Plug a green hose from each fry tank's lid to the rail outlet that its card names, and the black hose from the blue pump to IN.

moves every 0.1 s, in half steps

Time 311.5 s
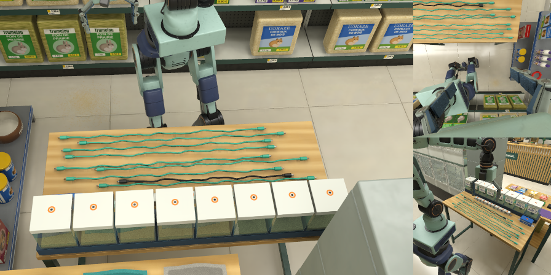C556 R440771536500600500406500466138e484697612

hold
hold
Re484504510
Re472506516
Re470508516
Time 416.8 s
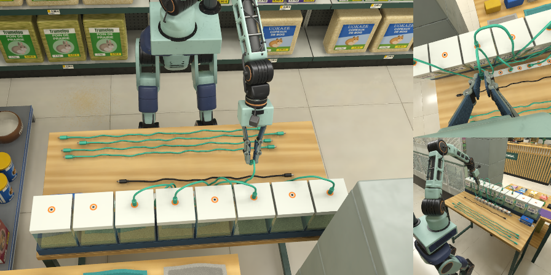C556 R552814443504589454401499490012e528714551

R432558492471502493500
R418568494472500495500
R428580495474500498500
R442590495478500500500
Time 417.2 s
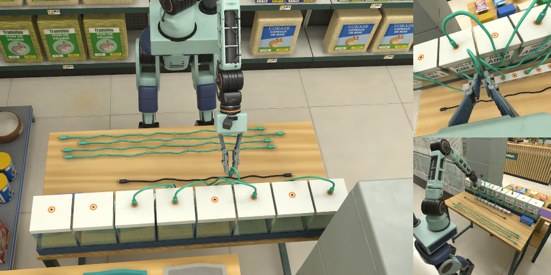C556 R537830442506577437400500490012e524713549

R462588496482500500500
R480574498486500499500
R490548499492500499500
R494528499496500500500
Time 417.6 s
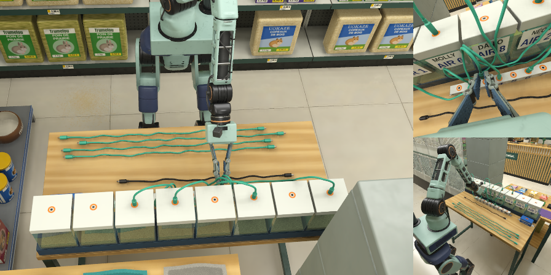C556 R532844441507571430400500490012e524721540

R496512500498500500500
R498506500
hold
hold
hold
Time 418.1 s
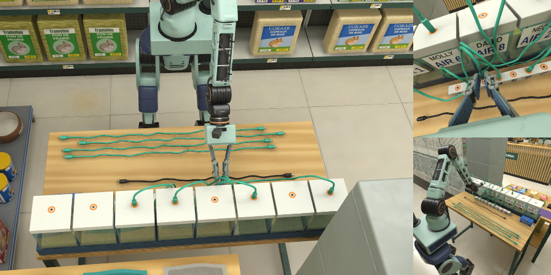C556 R532845441507571430400500490012e525722538

R500516498
R500532498
R500540498
R500536498
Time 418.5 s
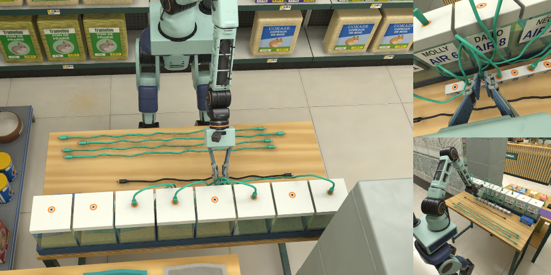C556 R532850441507571430400500490012e526726535

R500526500500500502500
R500518500
R502518502502500500500
R498526504506502501500
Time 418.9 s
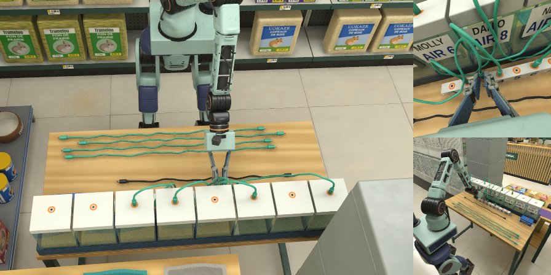C556 R532855441507570429400499490012e527729533

R497538506508500503500
R497548508510500503500
R497554510512500503500
R497556510514500503500
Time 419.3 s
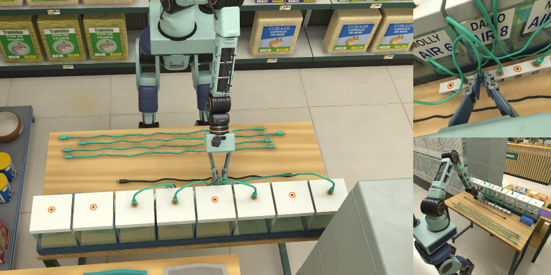C556 R532857441506570429400499491012e528731531

hold
R495548510
R495532508512500503500
R495514506508500503500
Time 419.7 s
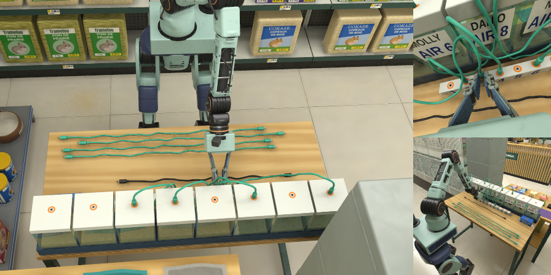C556 R532857441506570429400499490012e528731532

R498504502506500501500
R498496500502500500500
R498494500
hold
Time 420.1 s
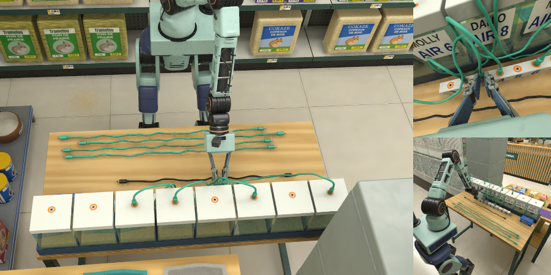C556 R532857441507571430400499490012e527730532

hold
R498494500498502500512
hold
hold
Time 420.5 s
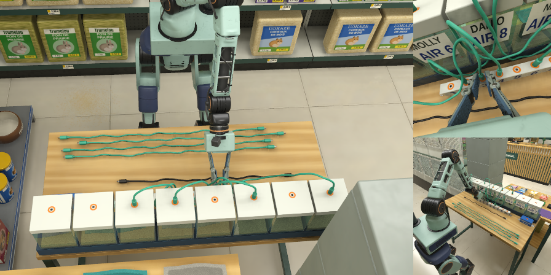C556 R532856441506571429400500491024e527729532

hold
hold
R500502502
R499496512500498502500
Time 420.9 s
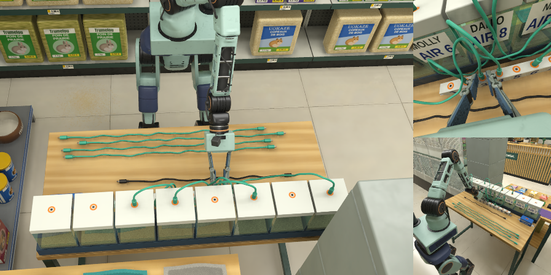C556 R532856441506571429400499491024e528729532

R497486528502498502500
R495470550504498502500
R493456572504496504500
R490446587503494506500
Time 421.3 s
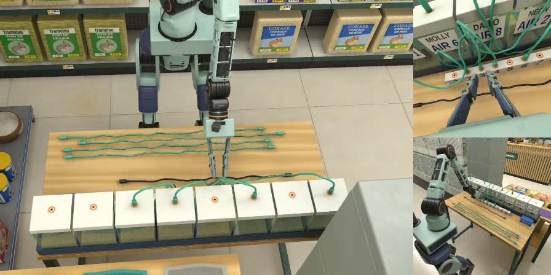C556 R531848454506572431401497488024e527721540

R487444593505494507500
R476450586509492511500
R459460572514486517500
R443476549518480522500
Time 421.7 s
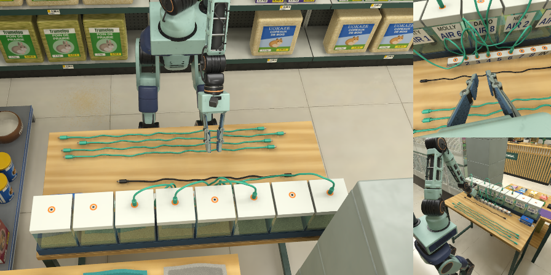C556 R526839469505576436402490481024e521708556

R431492524522478524500
R427500507522478526500
R428502501522478524500
R428504501520478524500
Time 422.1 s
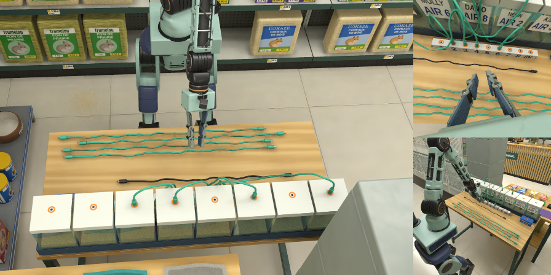C556 R509838473499587451411476460024e510705557

R428502499520478524500
R432502502520478524500
R428502501520478524500
R430504501520478524500
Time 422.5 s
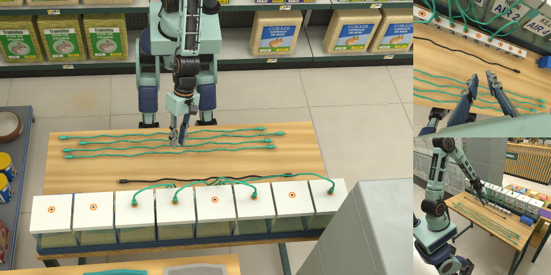C556 R495838473491592462423470444024e502705554

R430504501520480526500
R430502501520480526500
R430502501520478524500
R430502501520478524500
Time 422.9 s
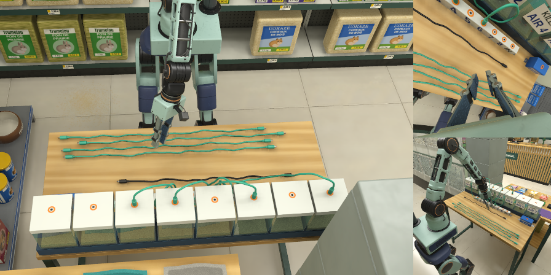C556 R477839474478594475442467426024e499707550

R430504501518478526500
R428506501518478526500
R428508501520478524500
R422512501520478524500
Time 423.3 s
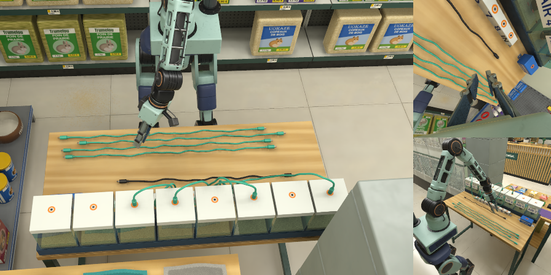C556 R461840474464592484461470413024e499710544

R424514501520478524500
R424516501520478526500e514530463
R421522503520478526500e518534460
R422526501518478526500
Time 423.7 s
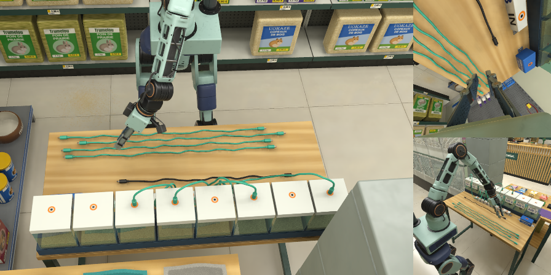C556 R444844475450586491481479404024e500716536

R418528500518478526500
R416530500520478526500
R417530502520478524500
R424528501516478522500
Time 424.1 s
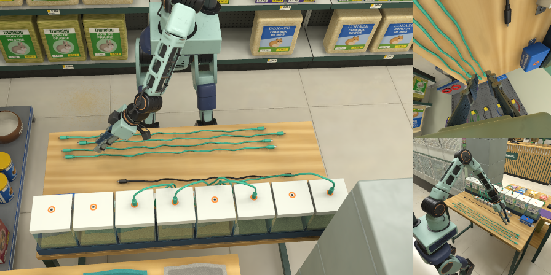C556 R426851475436577494500492400024e501727525

R434526502514482519500
R456518502511488515500
R472512499505492511500
R486506499502496504500
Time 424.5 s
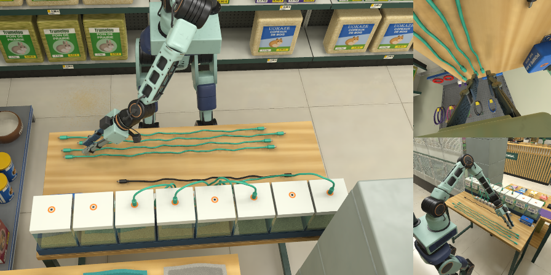C556 R417854475430571493509499400024e504735519

R494502501502498502500
hold
R500500500
hold
hold
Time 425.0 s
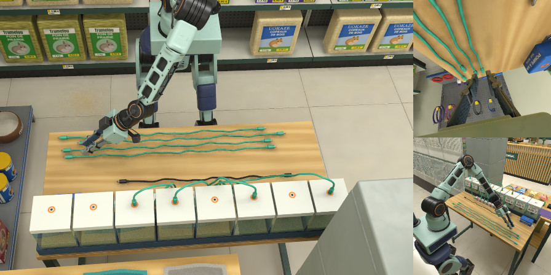C556 R417854475430571493510500400024e504736519

R486508499
R470518497
R454528496
R446534495
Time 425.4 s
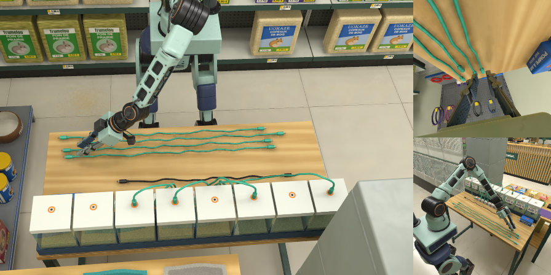C556 R411858474430571493510500400024e501740516

R450536495
R462534496
R480530498
R494522499
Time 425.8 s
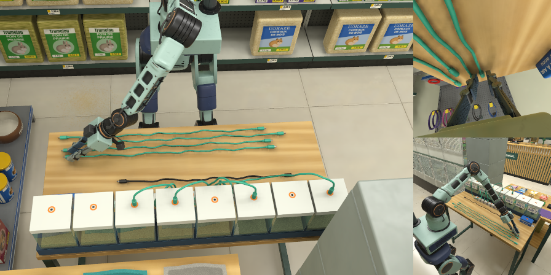C556 R403865474430571493510500400024e497748511

R500512500
R502506498500500500490
R502506498500500500490
R502506498500500498490
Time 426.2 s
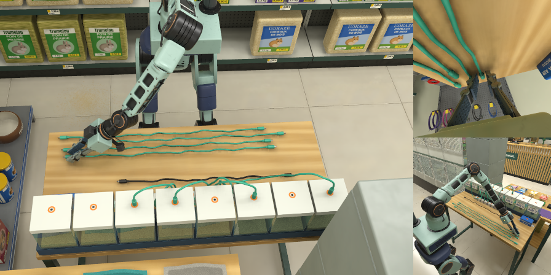C556 R402866474429570493509500400019e498749511

R502506500500500498481
hold
hold
hold
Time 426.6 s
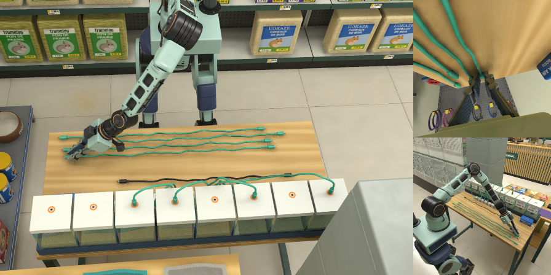C556 R403866474429570493509500400013e497749511

hold
hold
hold
R502486500
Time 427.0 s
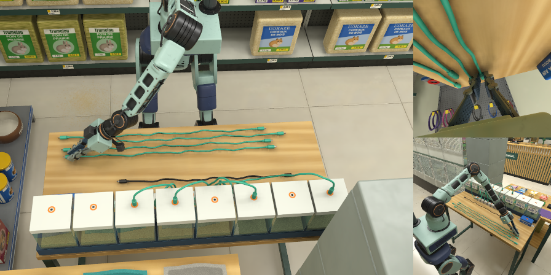C556 R402866474429570493509500400012e497749511

R502462500
R500430496496504496500
R499416492493508491500
R500430484487514485500
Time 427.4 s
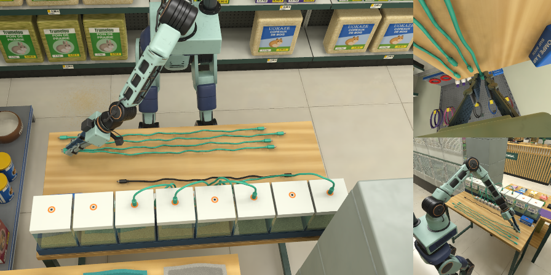C556 R403854473431572493507497400012e492736517

R500456478484518478500
R498472476482520476500
R498472476480522476500
R500474476480522476500
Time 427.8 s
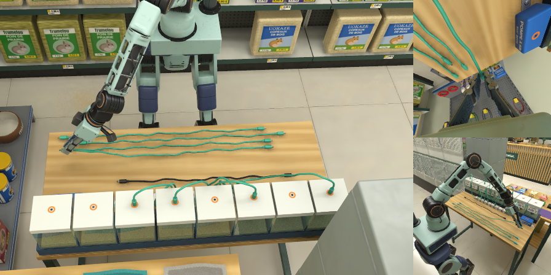C556 R403846468443582492490484402012e478727525

R500474476480520476500
R500474476480522476500
R498472476480522476500
R500474476480522476500
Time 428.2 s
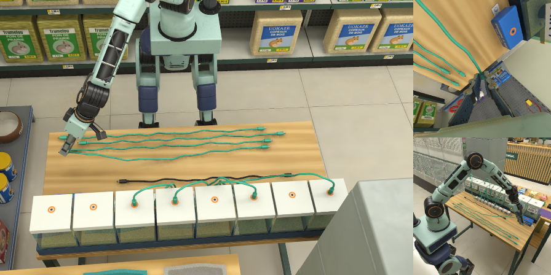C556 R403840463457589488470474408012e468724532

R500474476480520476500
R500474476480522476500
R498474476480522476500
R498474476480520476500
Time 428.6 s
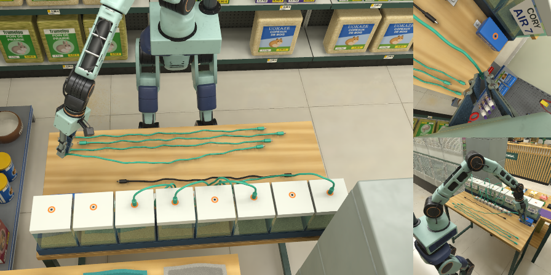C556 R403834458470593480451468419012e459722537

R498472476480520476500
R500474476480522476500
R500474476480522476500
R500474476480522476500
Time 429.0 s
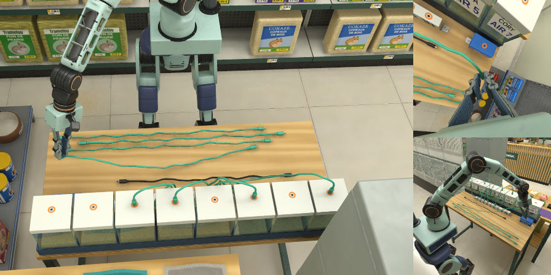C556 R403829453483594470433467433012e453722541

R498472478480522476500
R500474478480520476500
R500474476480520476500
R498474476480522476500
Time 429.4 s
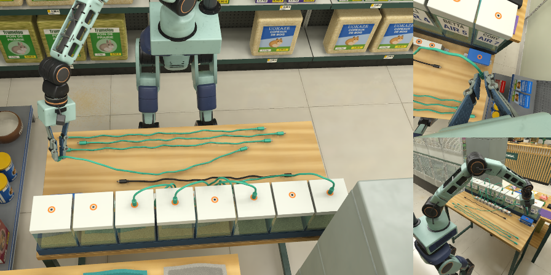C556 R403823448494591458418471450012e447722546

R498472476480522476500
R500472476480522476500
R500472476480520476500
R498474476480520476500
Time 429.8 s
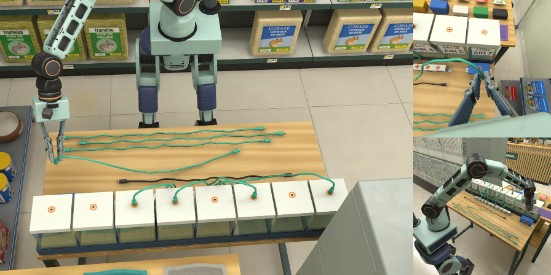C556 R403817442502584446407481468012e443723549

R498472476480522476500
R499472472480522476500
R502474462482520478500
R502482434486516483500
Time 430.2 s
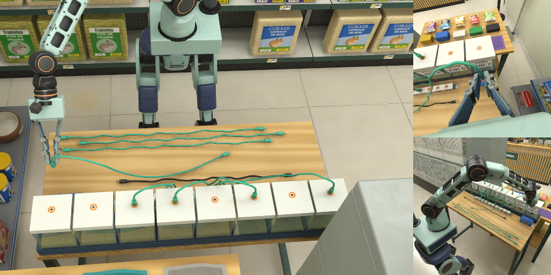C556 R402812437505576435402493483012e439725552

R509490408489512487500
R512500393493506493500
R512502395
R509504408
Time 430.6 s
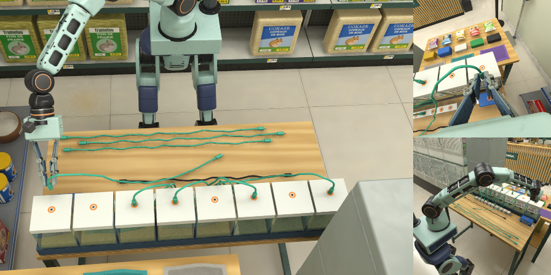C556 R404810415507571430401500490012e439736538

R507506428
R504508458
R502510482498502500500
R498508496
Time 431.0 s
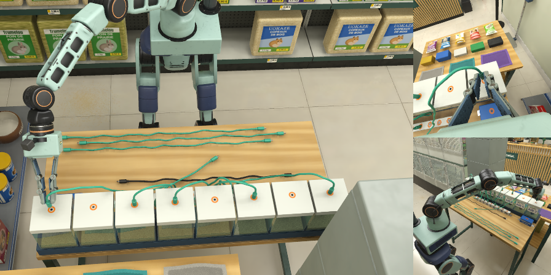C556 R405812404506571430400500491012e441745530

R500506500
hold
hold
hold
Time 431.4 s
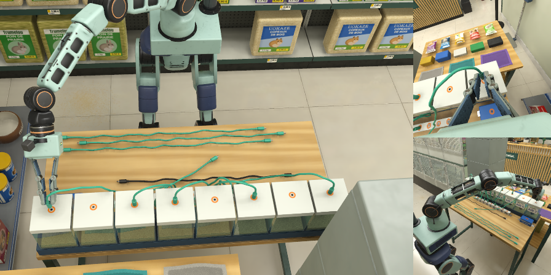C556 R405812404506571429400500491012e441745530

R500512502
R502522504
R502524502
R500518500502500500500
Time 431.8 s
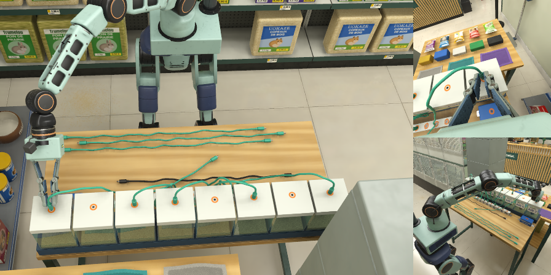C556 R405816405506571429400500491012e440746530

R500522502504500498500
R500532502506500499500
R502546504508500499500
R502560504510500499500
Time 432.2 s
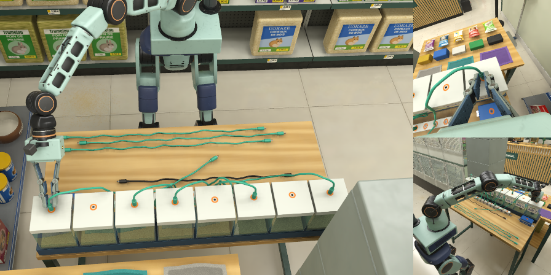C556 R405818405506571430400500491012e440747529

R502566504512500497500
R503566506514498497500
R503568506
R503564506
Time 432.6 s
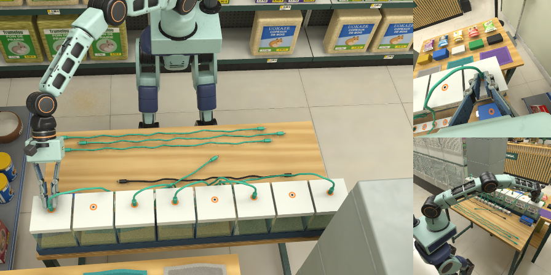C556 R405818405506571430400500491012e440749528

R504546504510498499500
R502524502506498499500
R502510502504498500500
R502500500502500500500
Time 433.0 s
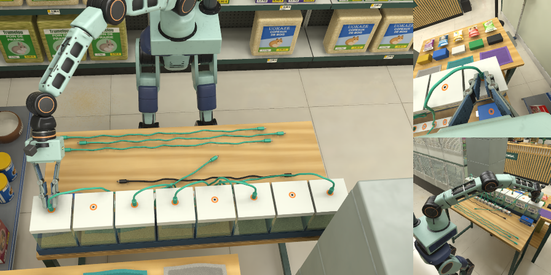C556 R405818405506571430400500491012e440747529

R502496500
R502496500500500500500
hold
hold
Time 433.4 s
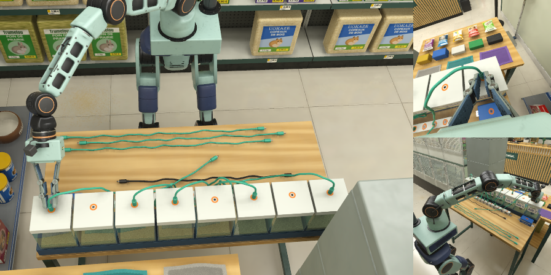C556 R405818405506571430400500491012e440747530

R502496500500500500512
hold
hold
hold
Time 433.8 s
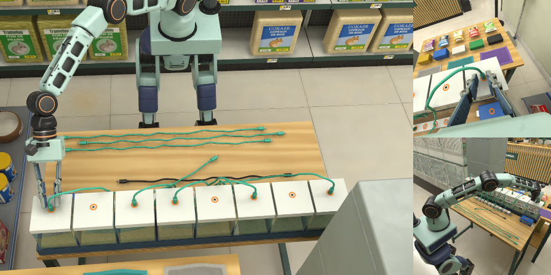C556 R406818405506571430400500491024e440746529

R498502504
R498498522
R496492544502500498500
R491486573504502498500
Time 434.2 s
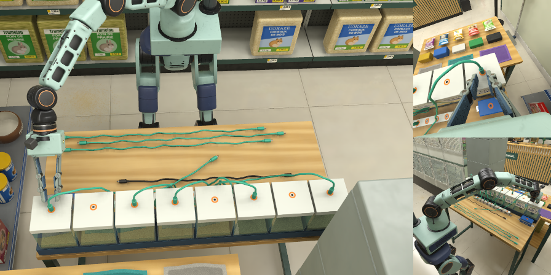C556 R405817411506572430400500492024e439742533

R489484593504502496500
R490482606506502497500
R490482610508502497500
R500484608511504495500e518436564
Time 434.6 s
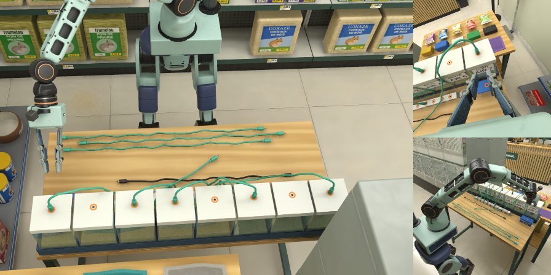C556 R403813434506574433400502494024e438727549

R512490606515508493500
R538500582523510490500
R561512556530514485500
R575520533532518483500
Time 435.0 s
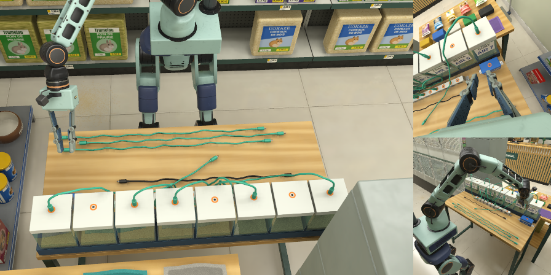C556 R410813449507582443401510503024e447716555

R578520523534518485500
R580520520534518485500
R579520518534518485500
R579520520532516485500
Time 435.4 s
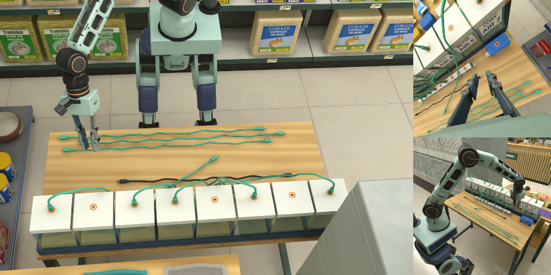C556 R429818454511593465404519522024e459714549

R579520520532516485500
R577520519532518485500
R579520520532518485500
R579522519532516483500
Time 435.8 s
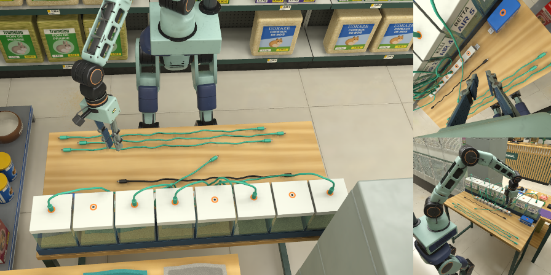C556 R446822459518597486411522539024e465716542

R577520519532516483500
R579522520530518485500
R581524518530518485500
R583528518532518485500
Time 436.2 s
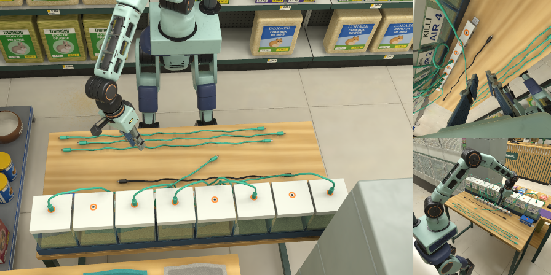C556 R464827462529596505420521556024e469720535

R581532514532518485500
R587540514532518483500
R587544512530518483500
R587550510530518485500
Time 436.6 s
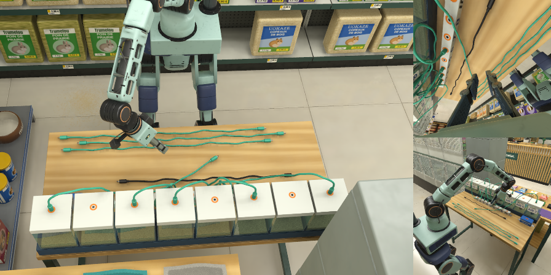C556 R482836465541588521431515571024e472729525

R590552509530516485500
R592558507530516485500
R592558507530518485500
R580552506525516486500
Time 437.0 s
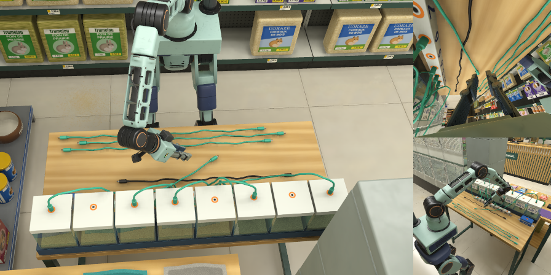C556 R502848467554577534441505581024e474743515

R564542504521512490500
R542526504513508493500
R524514502507506495500
R510506501
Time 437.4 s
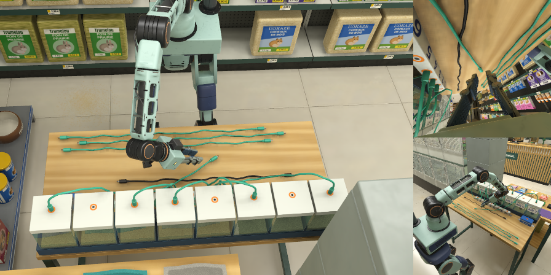C556 R510853467559571538446500584024e476751511

R504504500
R502502500500500500500
hold
hold
hold
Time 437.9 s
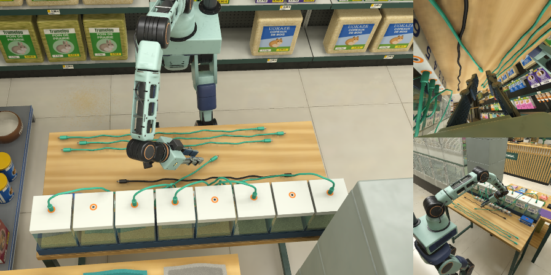C556 R510854467560571538446500584024e476752511

R513508507500498500500
R529520515500496500500
R546530520500492500500
R552536523500490500500
